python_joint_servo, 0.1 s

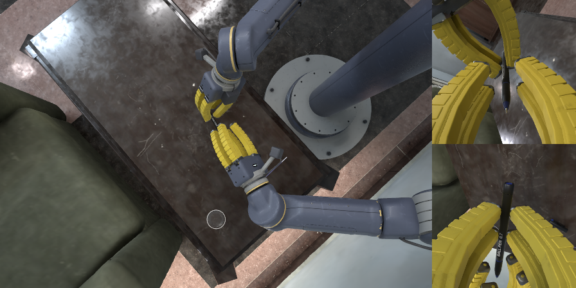R joints 14 4 -32 95 39 -92 -37, 553 -8 215, 38 26 -89, -91 -8 -41, 8. L joints 16 21 -31 72 -87 67 -166, 531 49 239, 17 -96 -21, -67 4 -74, 26. Camera 579 149 982, -2 -9 -100, -95 31 -1
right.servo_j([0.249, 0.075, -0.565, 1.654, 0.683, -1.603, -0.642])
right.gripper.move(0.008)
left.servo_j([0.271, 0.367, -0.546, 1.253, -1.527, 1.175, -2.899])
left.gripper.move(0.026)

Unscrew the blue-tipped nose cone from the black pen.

right.gripper.move(0.006)
left.servo_j([0.273, 0.362, -0.548, 1.247, -1.527, 1.174, -2.902])
left.gripper.move(0.000)
